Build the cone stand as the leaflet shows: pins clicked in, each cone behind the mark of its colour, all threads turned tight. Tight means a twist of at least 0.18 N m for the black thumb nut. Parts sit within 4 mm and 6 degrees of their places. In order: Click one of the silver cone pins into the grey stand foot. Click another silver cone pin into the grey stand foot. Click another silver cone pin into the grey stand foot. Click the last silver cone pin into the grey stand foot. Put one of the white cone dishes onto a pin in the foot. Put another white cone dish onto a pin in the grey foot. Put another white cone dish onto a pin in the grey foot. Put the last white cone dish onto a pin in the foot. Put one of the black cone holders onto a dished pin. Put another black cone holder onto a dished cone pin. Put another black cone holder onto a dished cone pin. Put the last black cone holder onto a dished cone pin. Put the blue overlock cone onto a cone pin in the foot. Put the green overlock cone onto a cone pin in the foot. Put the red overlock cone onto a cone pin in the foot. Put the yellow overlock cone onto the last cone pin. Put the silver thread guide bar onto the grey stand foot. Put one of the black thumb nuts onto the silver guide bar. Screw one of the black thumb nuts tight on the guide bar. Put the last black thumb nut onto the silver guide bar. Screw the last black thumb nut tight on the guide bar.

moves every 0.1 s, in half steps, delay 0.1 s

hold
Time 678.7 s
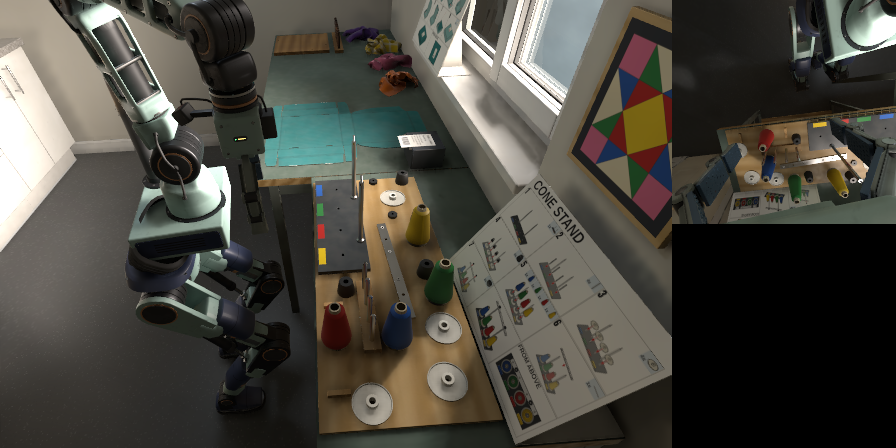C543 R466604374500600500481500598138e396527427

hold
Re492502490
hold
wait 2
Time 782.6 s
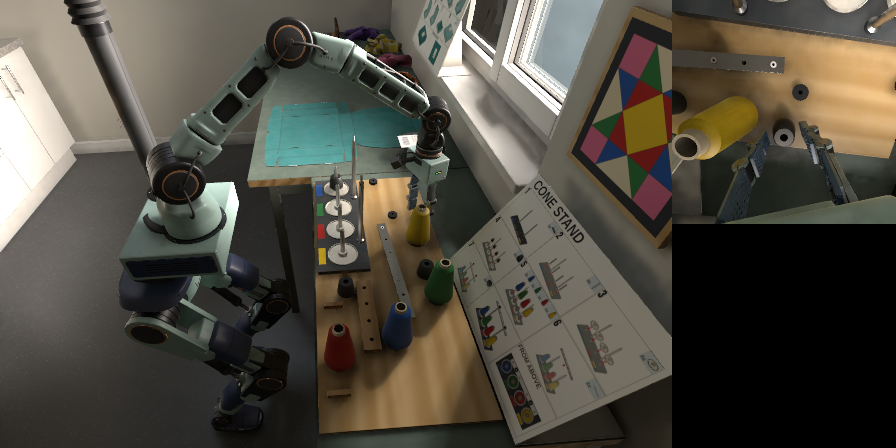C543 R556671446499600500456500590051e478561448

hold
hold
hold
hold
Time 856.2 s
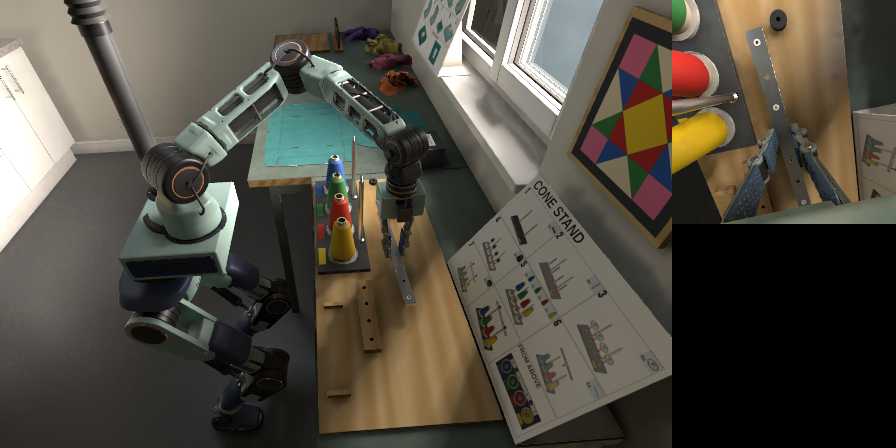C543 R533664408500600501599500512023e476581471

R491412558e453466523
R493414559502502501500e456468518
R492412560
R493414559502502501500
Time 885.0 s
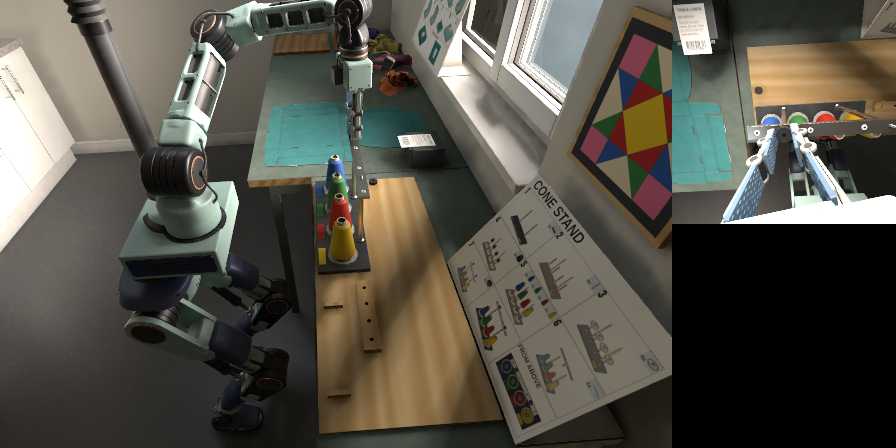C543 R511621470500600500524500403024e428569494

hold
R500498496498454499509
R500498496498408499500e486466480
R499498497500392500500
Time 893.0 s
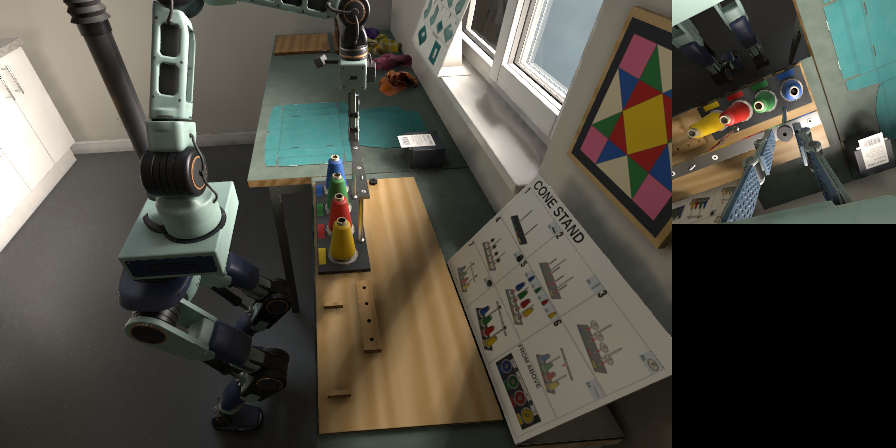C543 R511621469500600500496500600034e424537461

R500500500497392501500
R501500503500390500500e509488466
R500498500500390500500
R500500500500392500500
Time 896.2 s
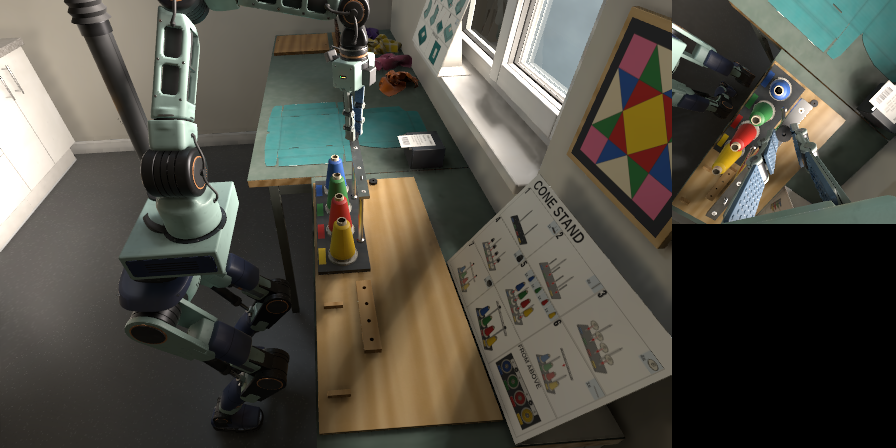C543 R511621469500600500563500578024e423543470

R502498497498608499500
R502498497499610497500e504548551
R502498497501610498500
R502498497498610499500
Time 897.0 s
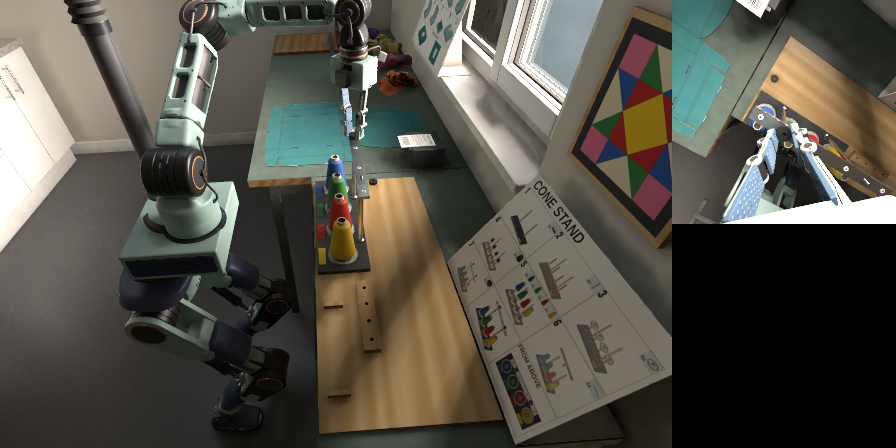C543 R511621470499600500571500430024e426562489

R502498497498604499500
R502498497498564499500
R502498497498524499500
hold
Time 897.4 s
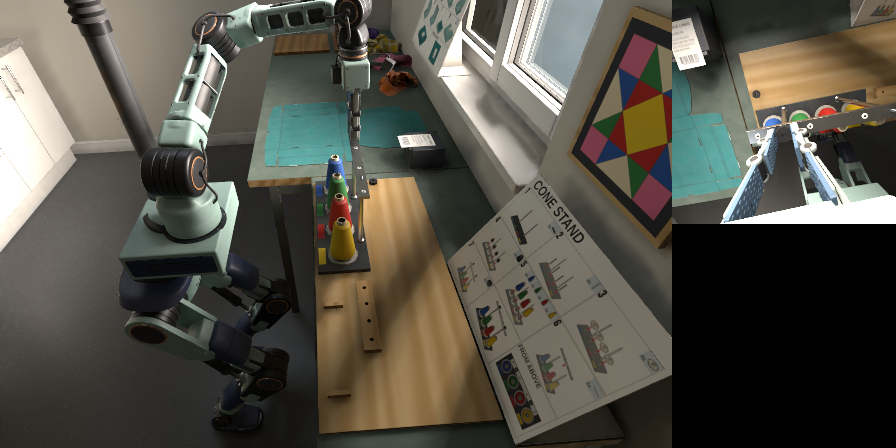C543 R511621470500600500510500401024e428570494

hold
R502498497498452499509
R502498497498406499500e489464479
R499498497499390502500
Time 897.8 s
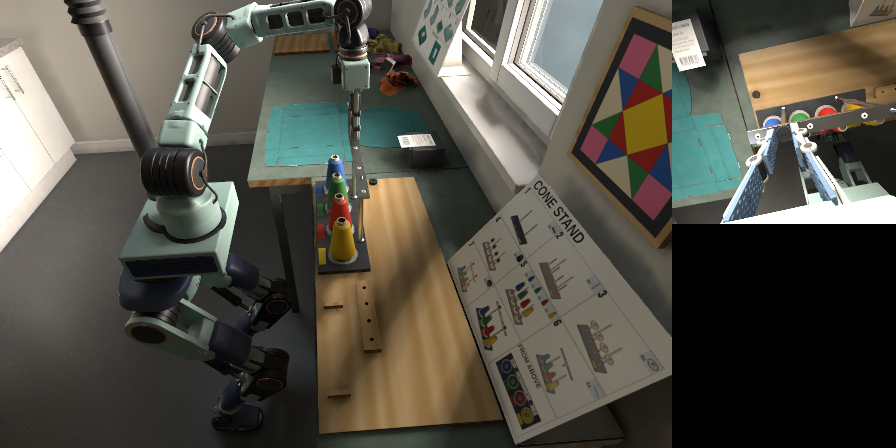C543 R511621469500600499521499402028e427569493

R500500500499390502500
R500500500500390500500e486454468
R500500500500392500500
R500500500498390499500
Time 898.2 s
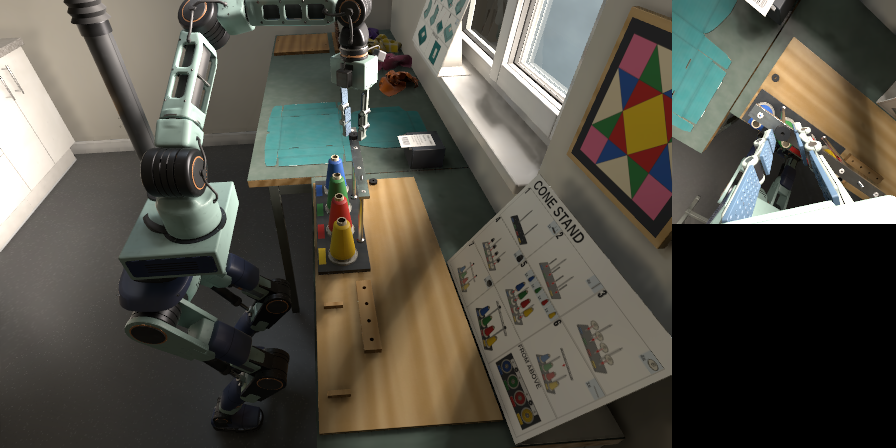C543 R511620469500600500587500451034e425559487

R500500500498390499500e491456460
R499498502499390502500
R499500502499390502500
R500500500500392500500e498460452
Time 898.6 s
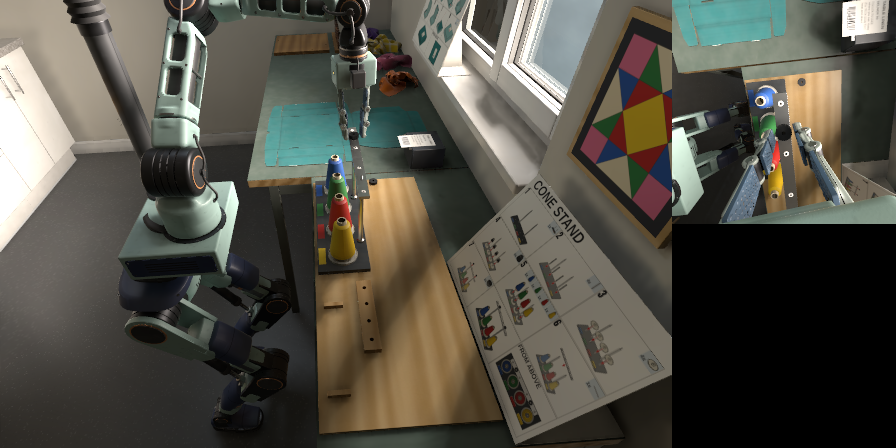C543 R511621469500600499595500532034e423549478

R500500500500392500500
R500500500500390500500
R500498500500392500500e507470450
R500498500500392500500
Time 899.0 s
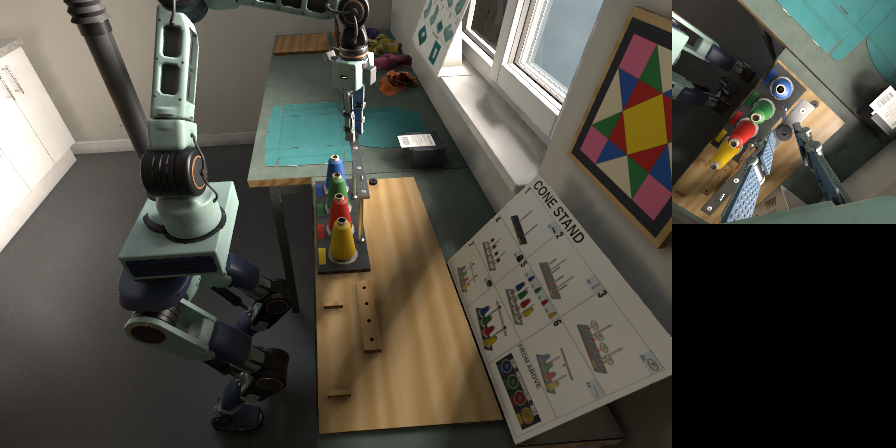C543 R511621469500600500540500592034e423540466

R499500502499392502500
R500500500499392502500e511480458
R500500500500392500500
R500500500500390500500e507486465
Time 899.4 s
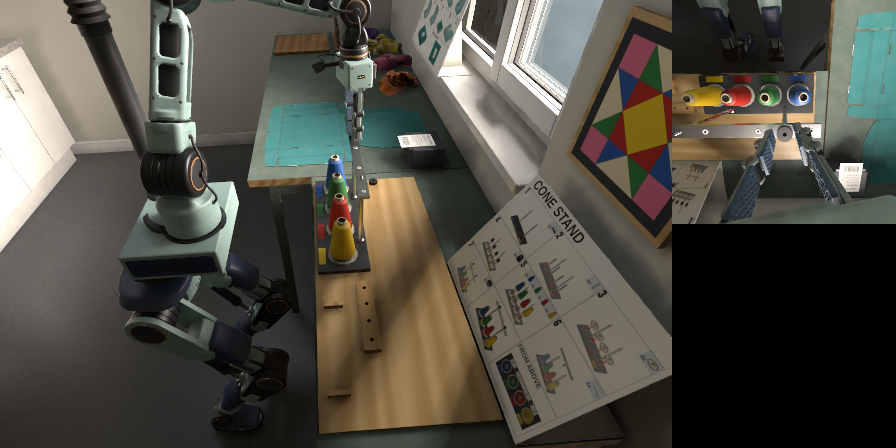C543 R511620469500600499460501591034e426535456

R500500500500390500500
R502500501500392500500
R500500500500390500500e508492475
R498500499499390502500
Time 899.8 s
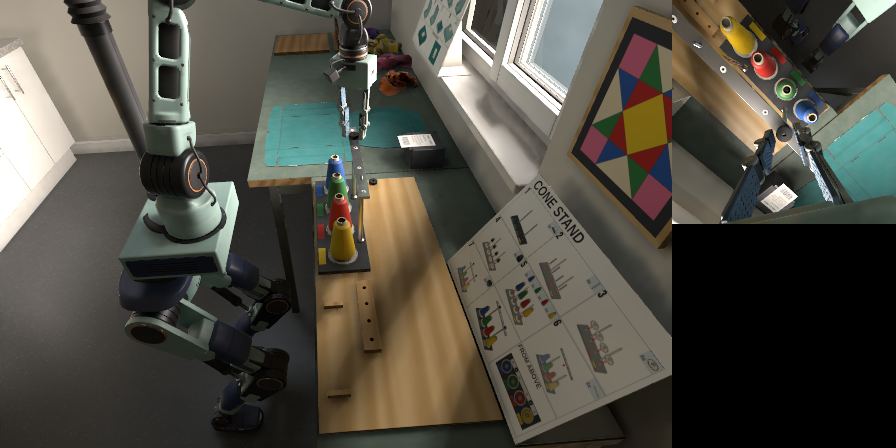C543 R511621469500600500405500532034e428532448

R497500501499398502500
R500500500500438500500
R500500500500486500489
R500500500500538500500
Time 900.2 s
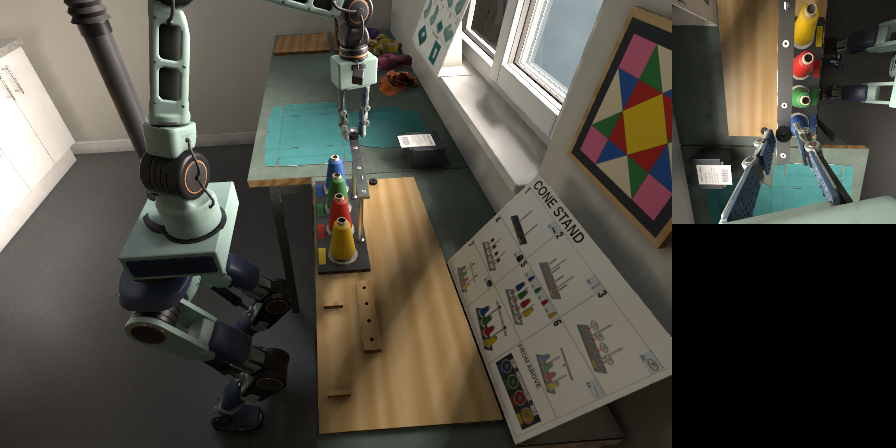C543 R511620469500600499407500464034e429531444

R500500500501578498500e491504518
R500500500501596498500
R499500502500596500500
R502500501500598500500
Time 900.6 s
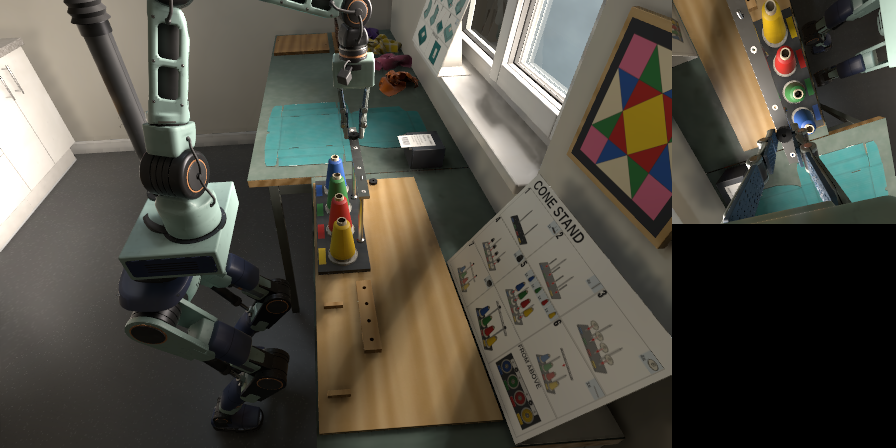C543 R511620469500600500401501511025e428531447

R502500501500596500497e491510530
R502500501500596500500
R502500501501598498500e489512533
R503500499501598498500
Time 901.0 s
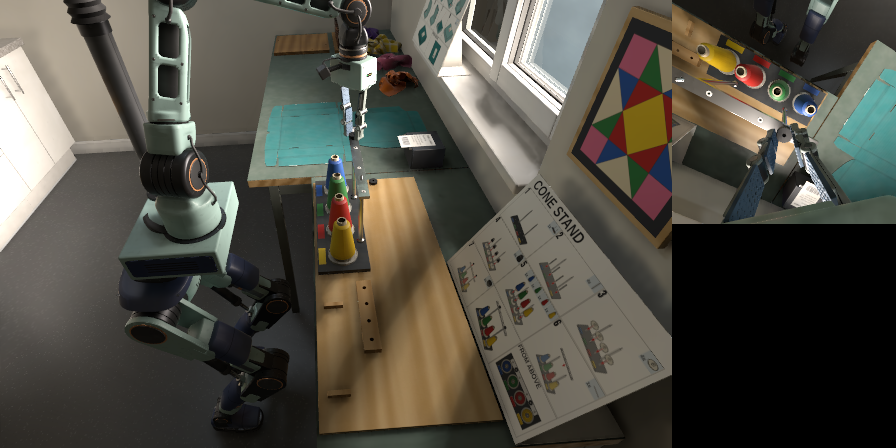C543 R511621469500600499433500575024e426533452

R503500499501598498500
R504500498500598500500e492522544
R504498498500598500500
R504498498498598499500
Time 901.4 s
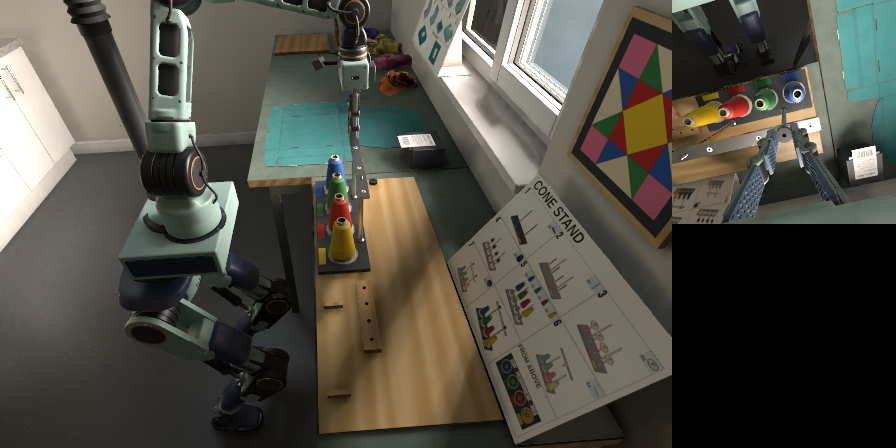C543 R511621469500600500501500600024e424537460

R504498498499598497500e492530549
R505498496499598497500
R503498495498594499490
R503498495498576499500e500530539
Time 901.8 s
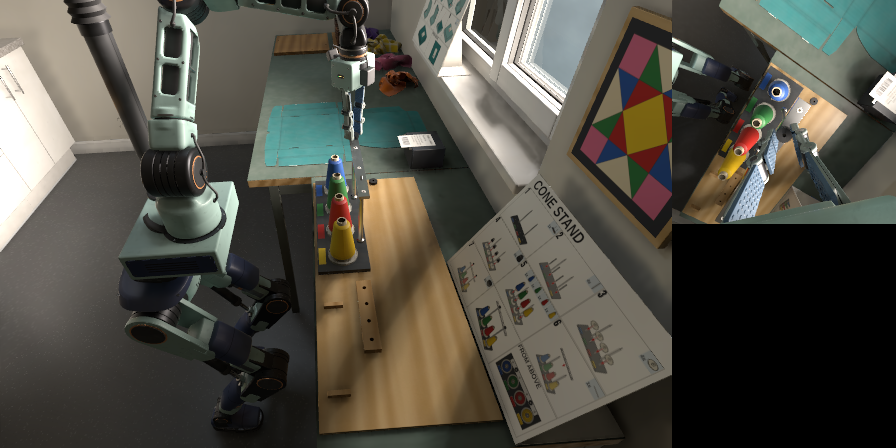C543 R511621470500600500568500573024e423543470

R503498495498556499500
R503498495498546499500
R503498495498546499500
R501498494498546499500
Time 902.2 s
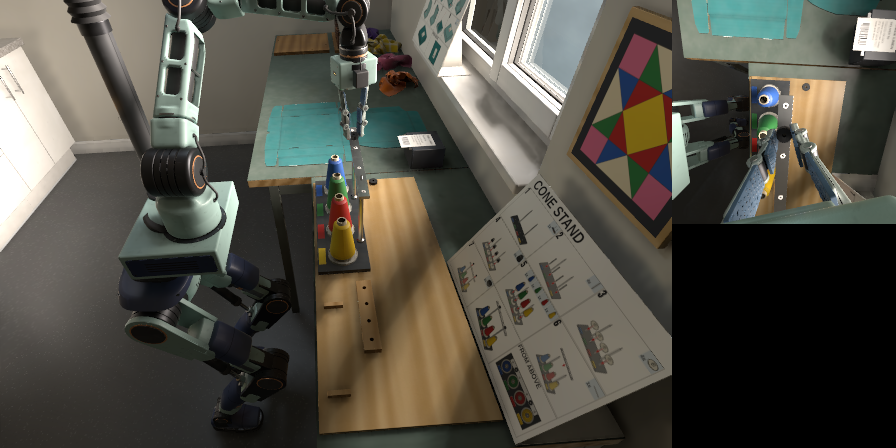C543 R511621470499600500594500533024e423548477

R501498494498546499500e500524523
R501498494498544499500
R501498494498546499500
R501498494498546499500
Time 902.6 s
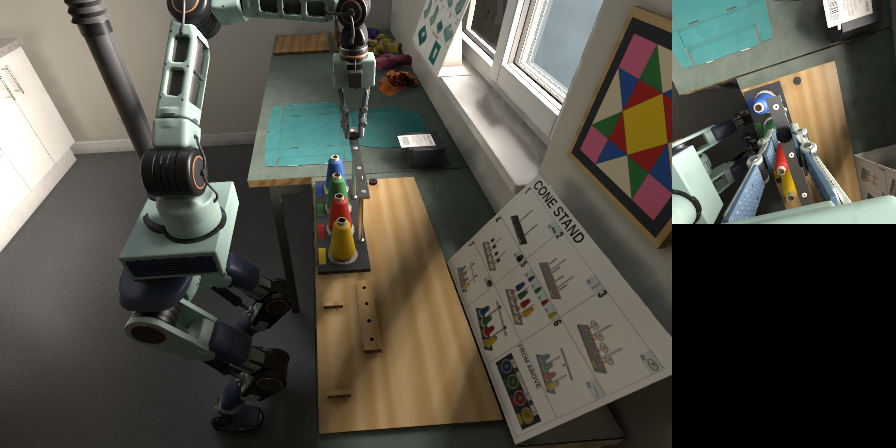C543 R511621470500600500600500499024e424553481

R501498494498546499500
R501498494498546499500
R501498494498546499500
R500498493498546499500e504524521
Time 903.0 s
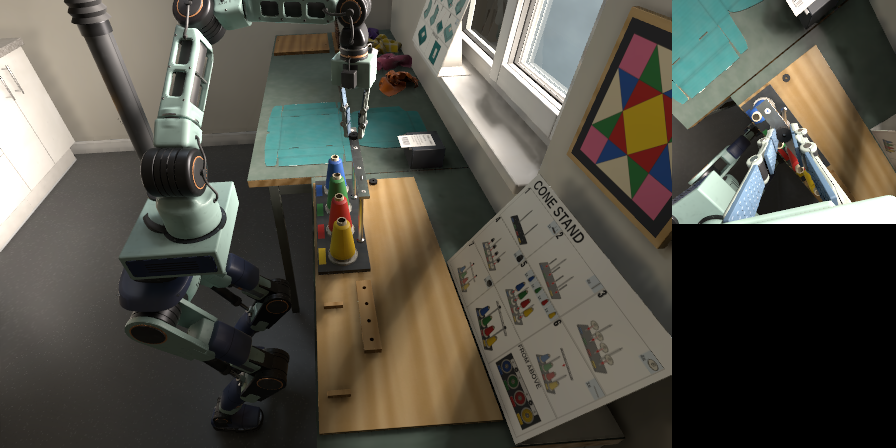C543 R511621470500600500594500465024e424556485

R500498493498546499500
R500498493498546499500
R500498493498544499500
R498500499500498500500
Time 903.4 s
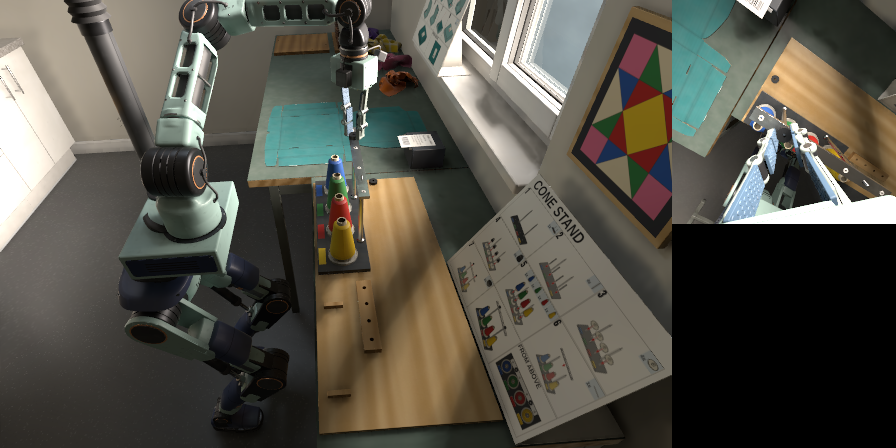C543 R511621470500600500576500435024e425561488

hold
hold
hold
hold
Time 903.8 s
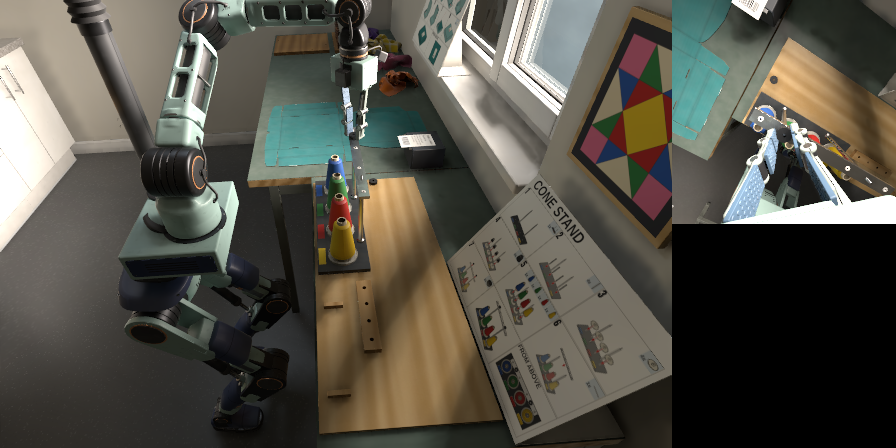C543 R511621470500600500576500435024e425561488

R498500499500508500500
R498500499500520500500
R498500499500526500500
R498500499500524500500
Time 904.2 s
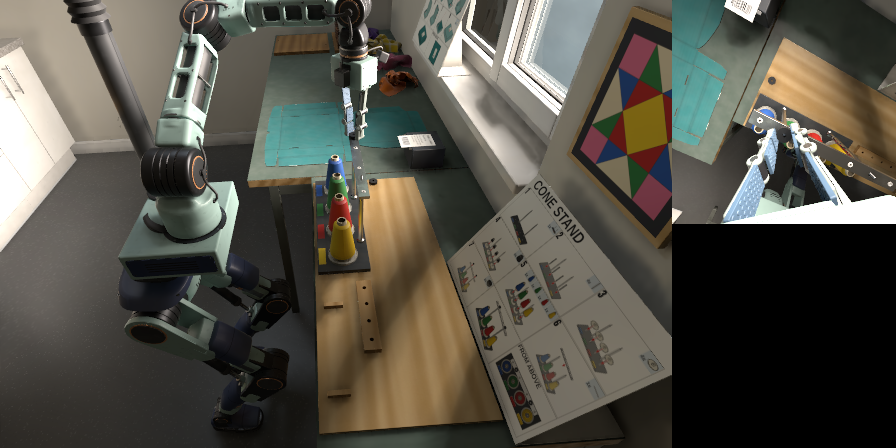C543 R511621470500600500570500429024e425561489

R498500499500516500500
hold
hold
R498500499500502500513
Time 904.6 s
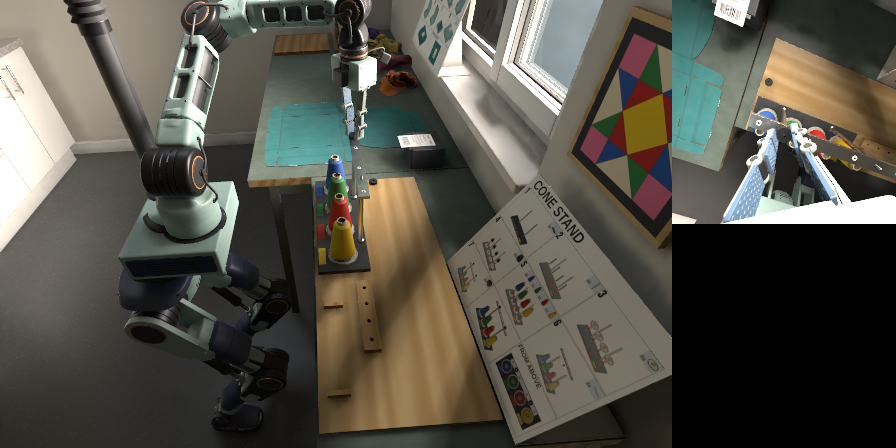C543 R511621470500600500564500423024e425562489

hold
hold
hold
hold
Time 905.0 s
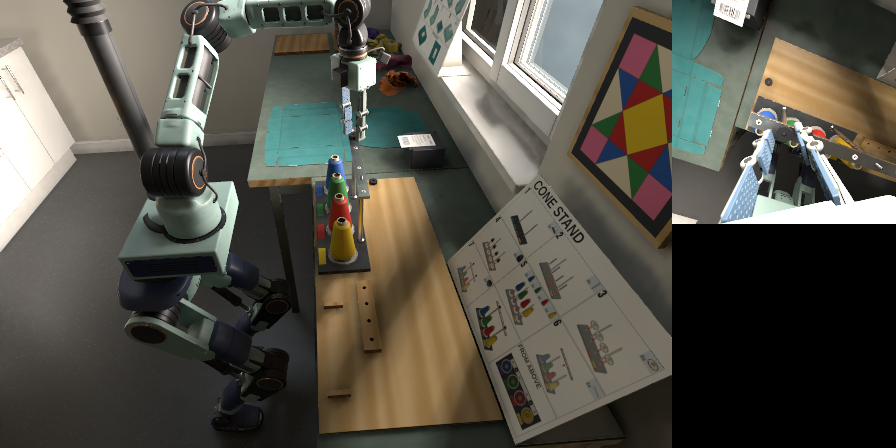C543 R511621470500600500564500423037e425562490

hold
R502482504500498500503
R507468509500494500500
R510474511500482500500e511492493
R512490514499470502500
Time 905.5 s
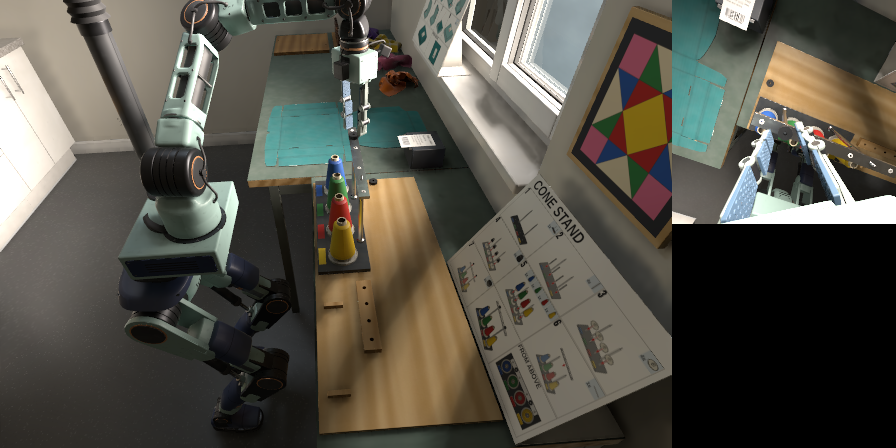C543 R512616471500600500566500425040e426561489

R515498518500466500500
R515500521500464500500
R514500523500464500500
R516500524500464500500
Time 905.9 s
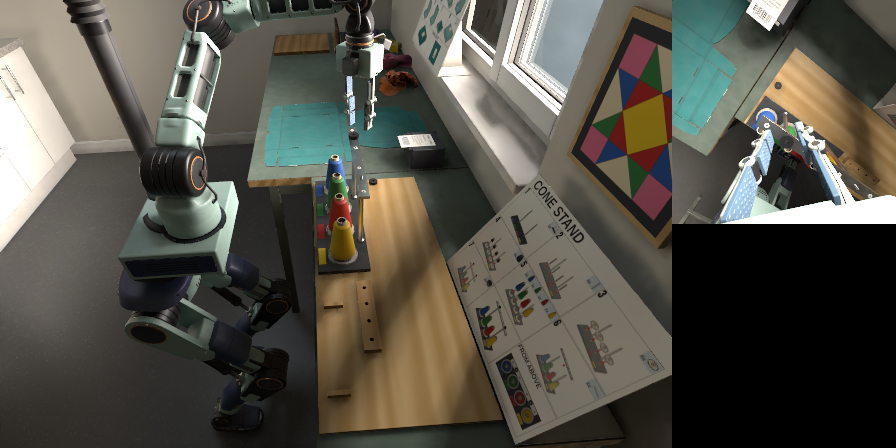C543 R515616475500600500584500445040e428560487

R515500521500464500500
R516500519500464500500
R517500522500464500500e515500495
R517502522501464498500e514500497
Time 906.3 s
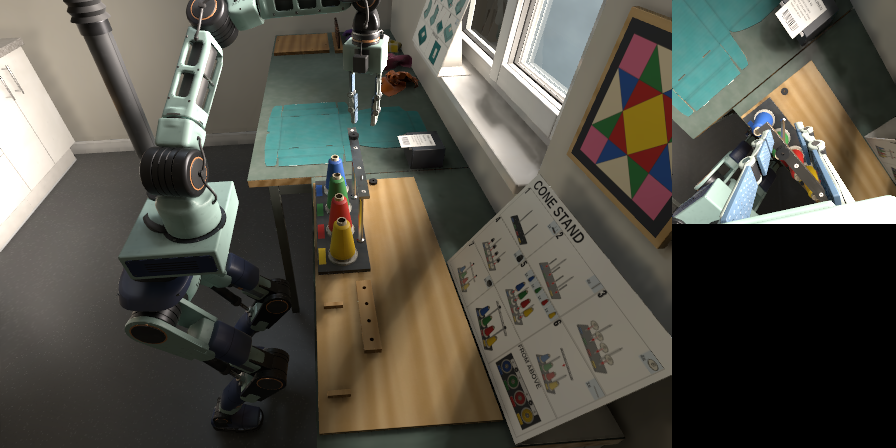C543 R519616480499600499596500470040e431558485

R515504521501464498500e512498496
R512504519500464500500e513498494
R511506516500464500500e513498494
R511506516500464500500e510498495
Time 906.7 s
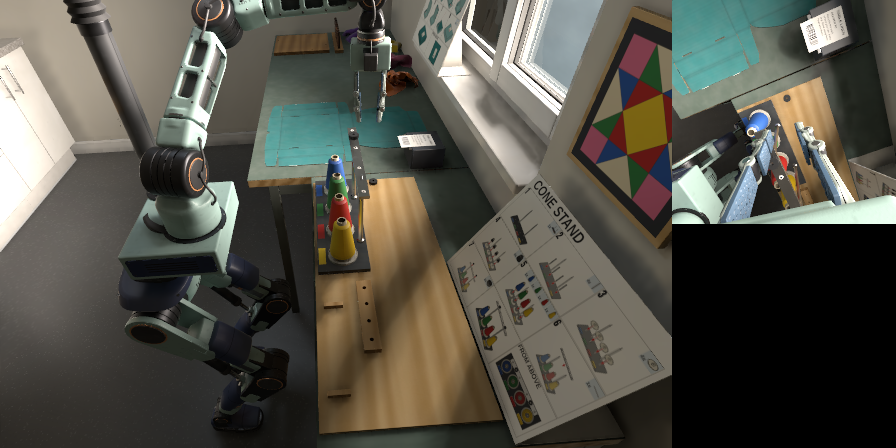C543 R522617484500600499600500498040e434558484

R511508516500464500500e511498497
R512514514500466500500e510500499
R513528517500470500500e511508502
R514542520500478500500e512516507
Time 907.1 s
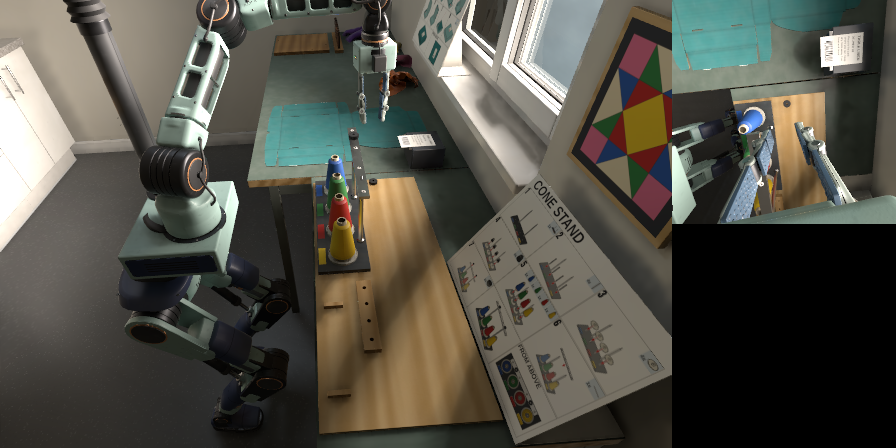C543 R525619487500600499597501525040e437558483

R511570516500488500500e509524517
R508594510e502530524
R502604504e499534525
R500604500e500536523
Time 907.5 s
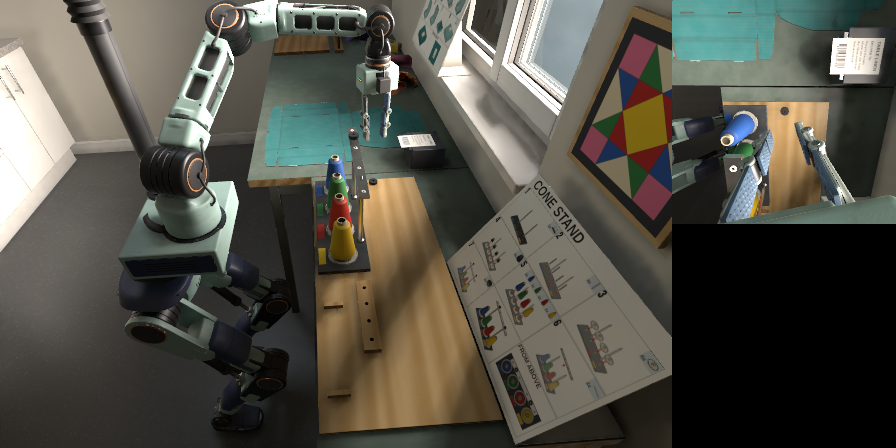C543 R527636490499600499595501532040e439563486

R498592499e501532522
R500576500e501526517
R500560500e502522513
R500544500e502518508
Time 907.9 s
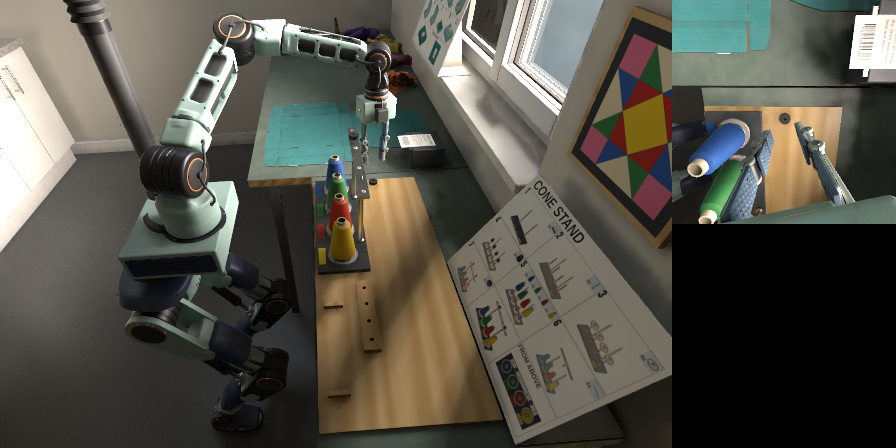C543 R527656490499600499595501532040e440570491

R500524500e500510504
R500514500
hold
R500502500
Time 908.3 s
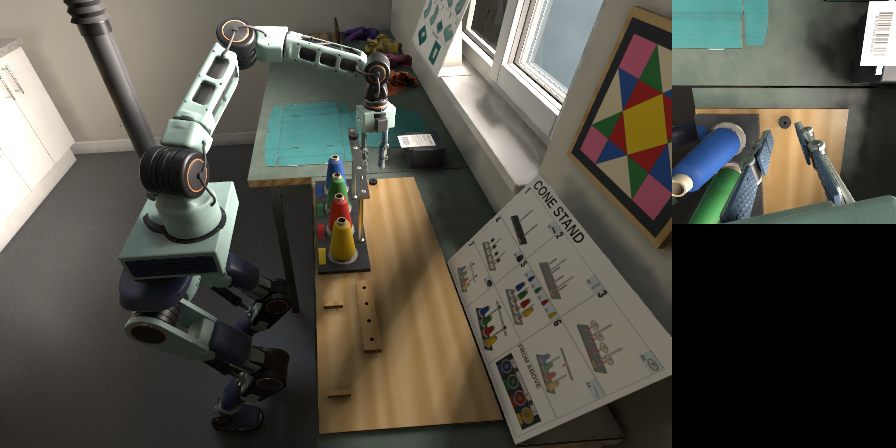C543 R527661491500600499595501532040e440573492

hold
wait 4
R500518500
R500538500
R502548501
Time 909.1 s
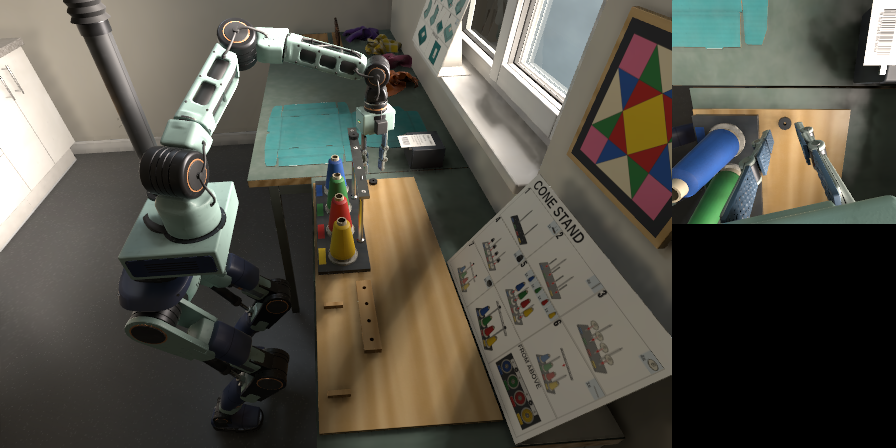C543 R527664490500600499595501532040e441574493

R501546503503500499500
R500538500e504520509
R500528500e502518508
R501518503
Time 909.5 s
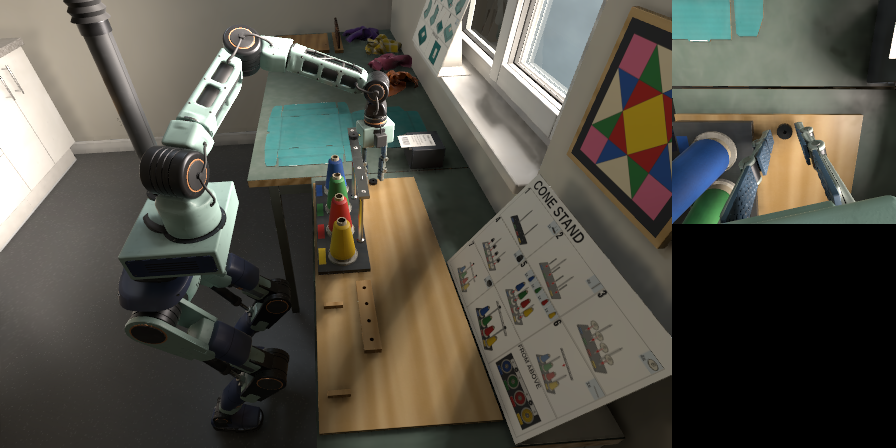C543 R527673491500600500595500532040e442578494

R500512500
hold
hold
hold
R500500500500500500480
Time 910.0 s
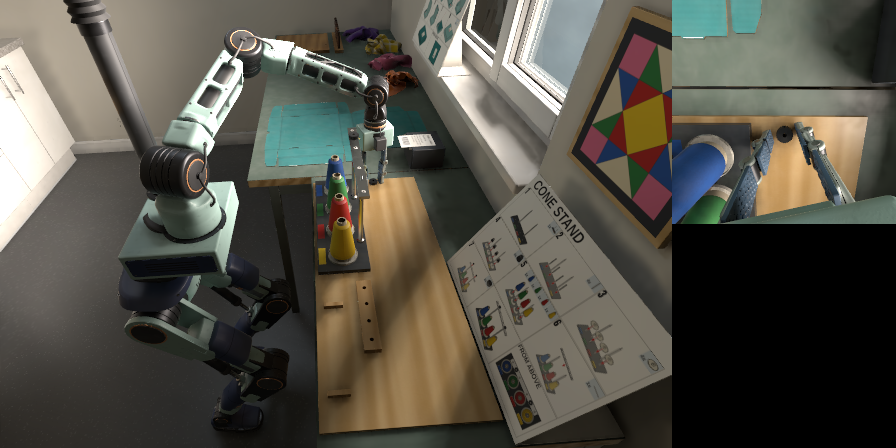C543 R527675491500600500595500532040e442579495

hold
hold
hold
hold
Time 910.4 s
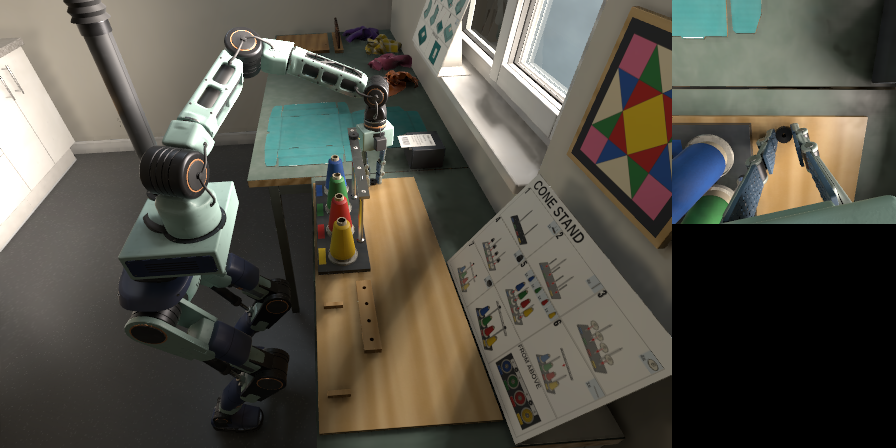C543 R527675491500600500595500532026e442579495

hold
R500500500500500500492
hold
hold
hold
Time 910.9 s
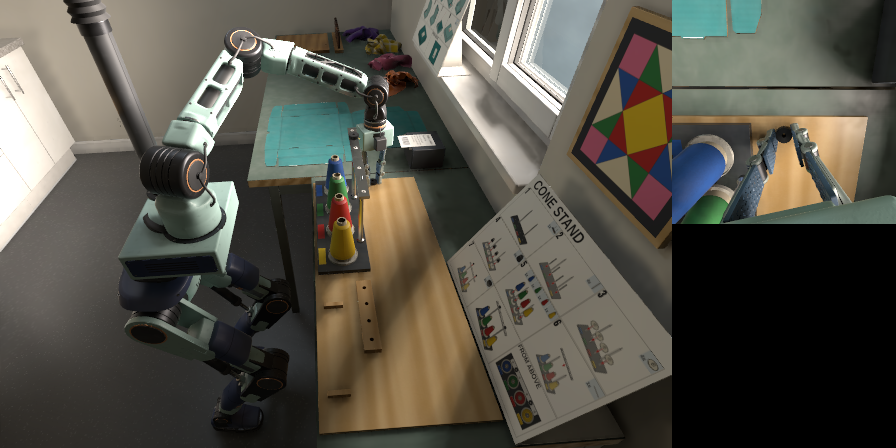C543 R527675491500600500595500532025e442579495

hold
R500476500
R502448501
R500422500
R499404502e486462485
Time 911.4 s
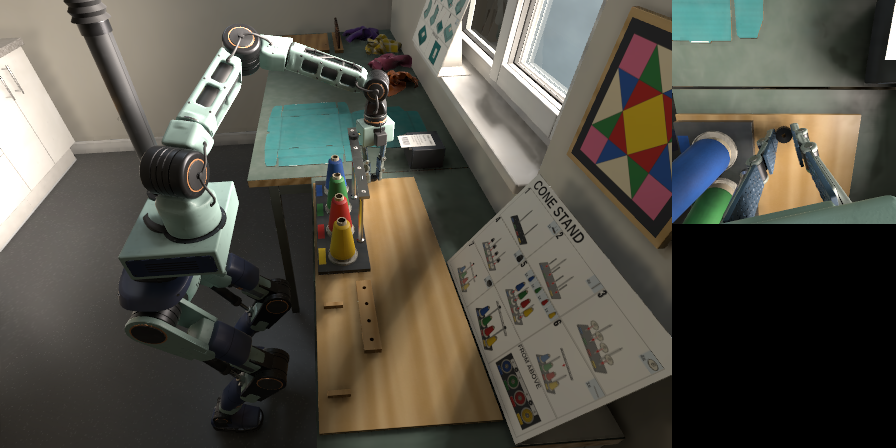C543 R527669491500600500595500532025e442577494

R500394500e487462483
R500396500e494462480
R500392500e496462476
R500390500e499464474
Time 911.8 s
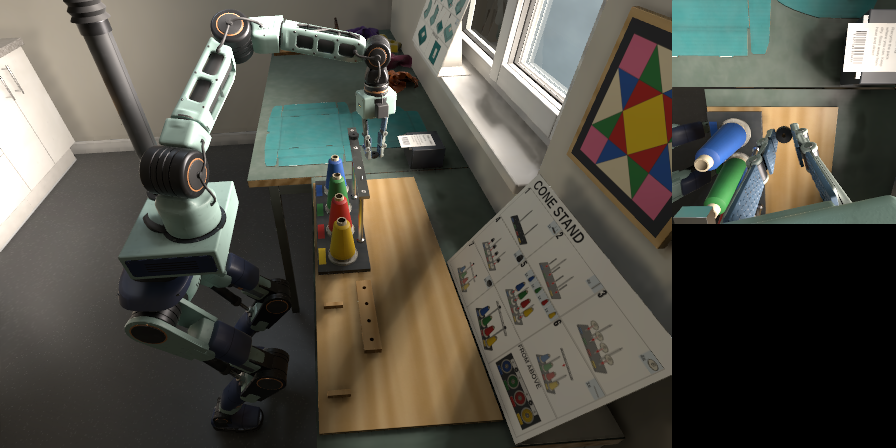C543 R527647491500600500595500532025e439568490

R499394497e502466473
R499400490e505468473
R498420480500492500500e504470474
R496446472500482500500
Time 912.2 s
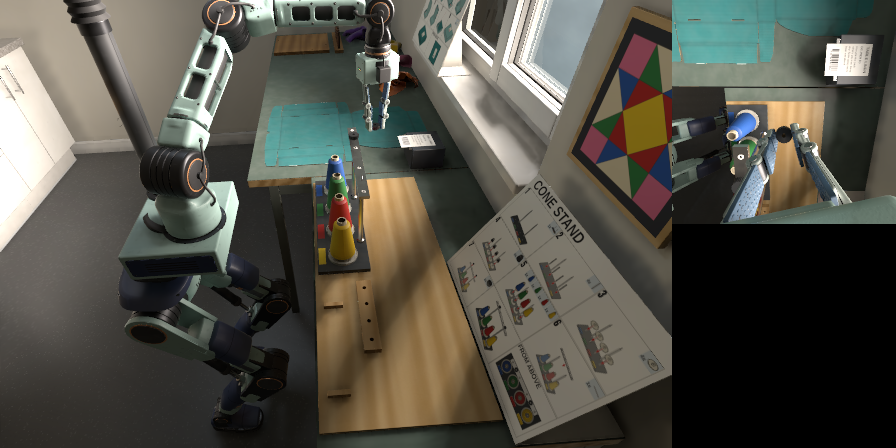C543 R527624490500600500595500532025e439560484

R495470474500472500500
R495484478499466502500
R495492481499464502500
R496492479500464500500
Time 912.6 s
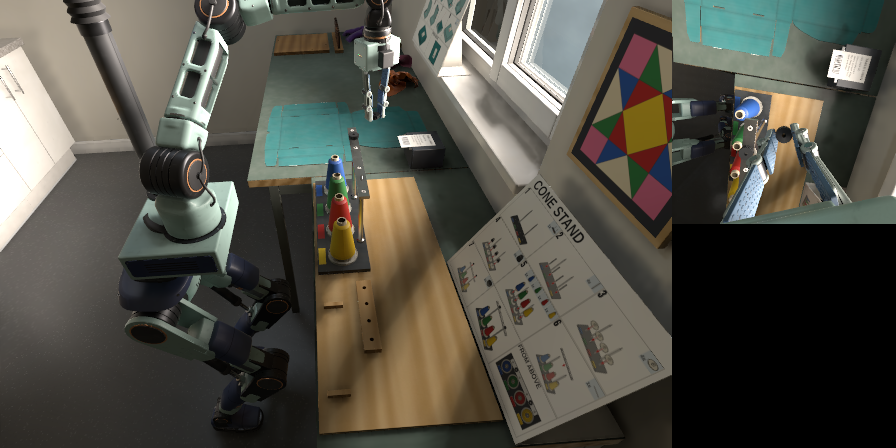C543 R526615484500600500587500550025e438554479

R496494476500464500500
R496496476500466500500e496486488
R495498474500464500500
R496498472498464499500
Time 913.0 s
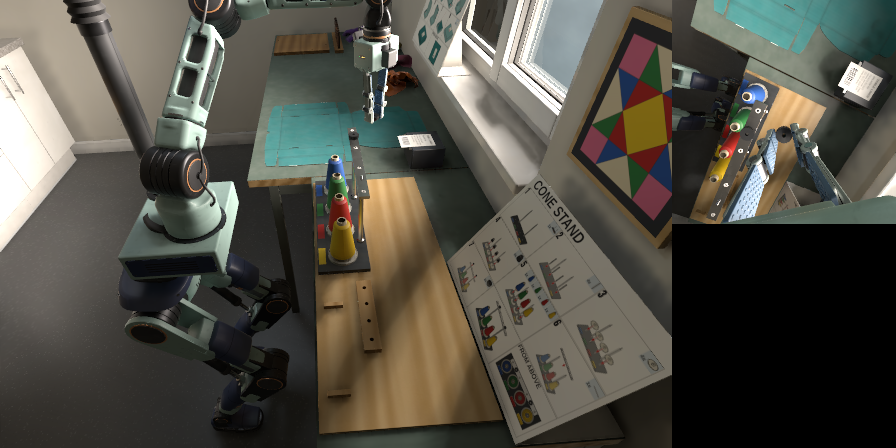C543 R525614479500600500570500571025e437550475

R494498471497464501500
R494500471499466502500
R495500469500466500500
R495498469500464500500
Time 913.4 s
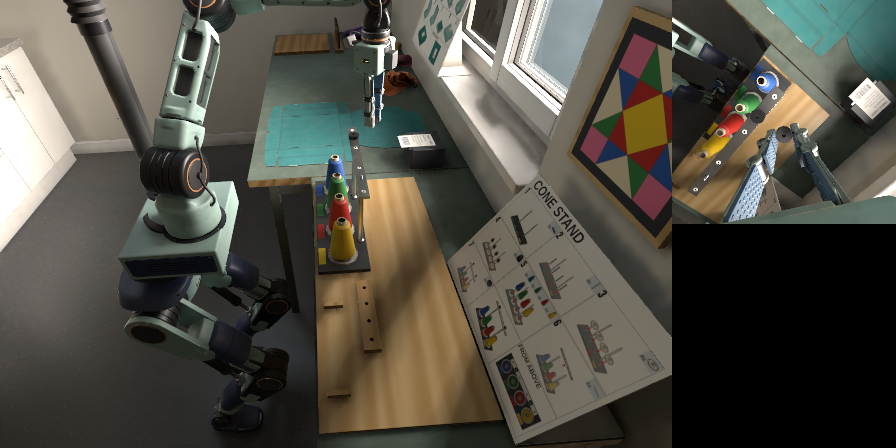C543 R523614473500600500548500588025e435546471

R494500471500464500500e494484480
R494500471500464500500e494486483
R494500471500464500500
R494500471498464499500
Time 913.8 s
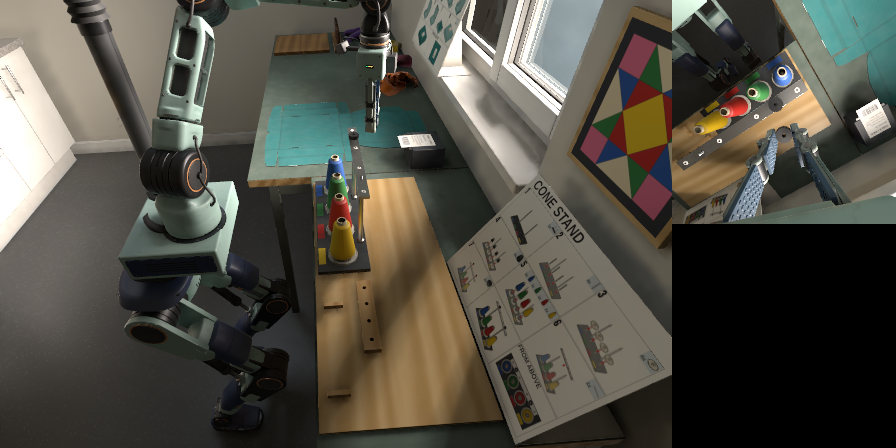C543 R522614466500600500522500598025e434542466

R494500471498466499500
R494498471499466502500
R495500469499464502500
R495500469500464500500
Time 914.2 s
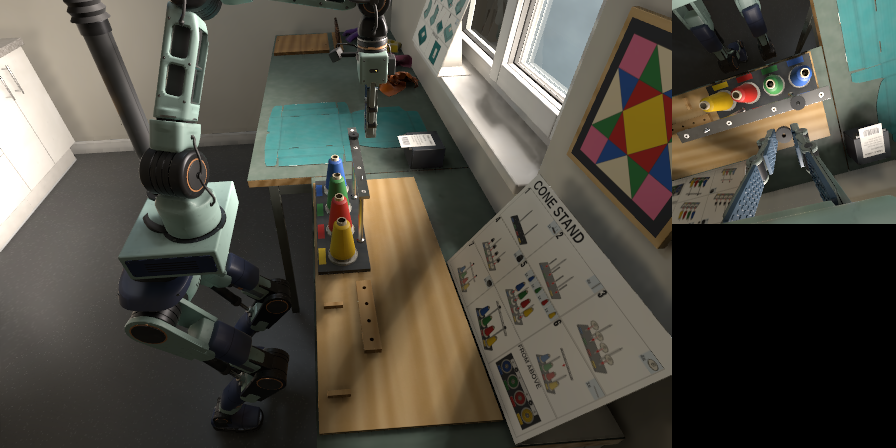C543 R521614460500600500494500600025e433538460

R494500471500466500500
R494500471500466500500
R494500471500464500500e496490476
R494498468500464500500
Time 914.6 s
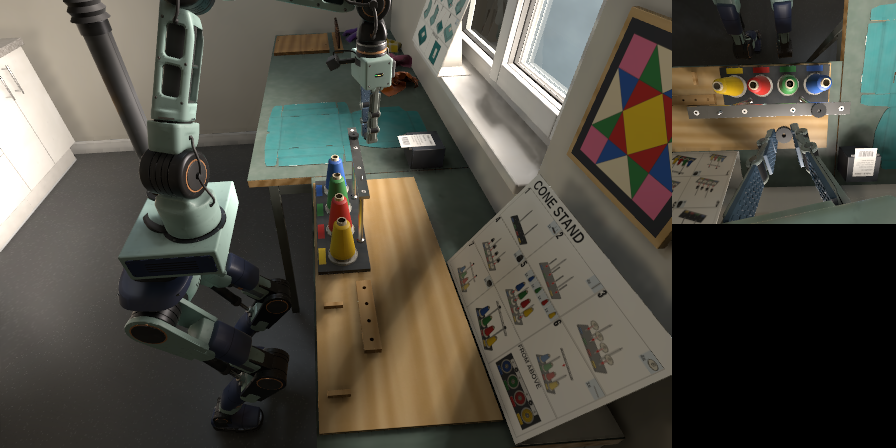C543 R520614453500600500468500595025e432535453

R494500471498466499500
R495500469498464499500
R494500471499464502500
R494500471499466502500
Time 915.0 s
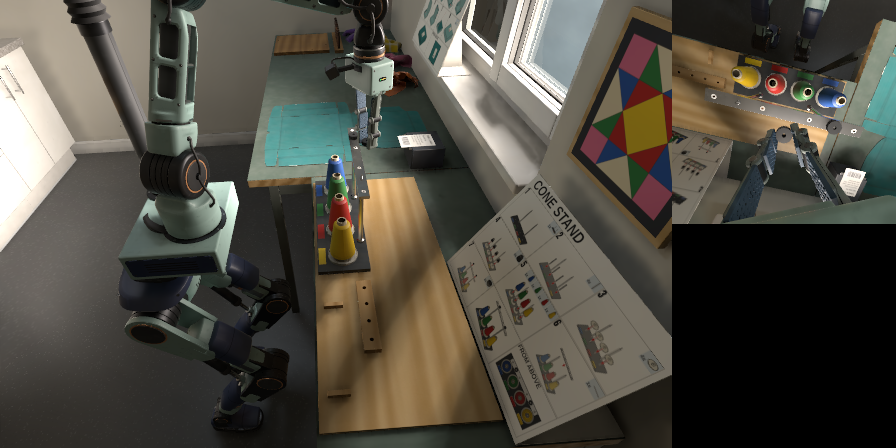C543 R518614446500600500443500582025e431532447

R494500471500466500500
R495500469500464500500
R494500471500464500500
R496500472500464500500
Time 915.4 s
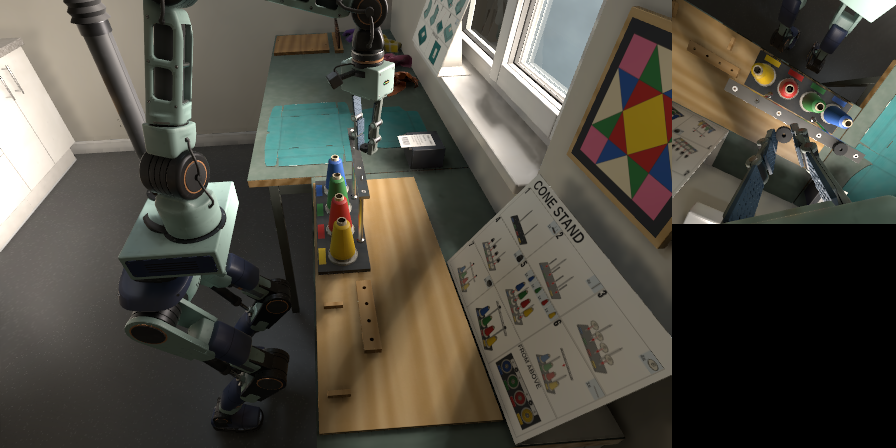C543 R517614440500600500423500564025e430530441

R495500474500464500500e496494484
R495500474500466500500e495494485
R496500476500464500500
R496500476500464500500
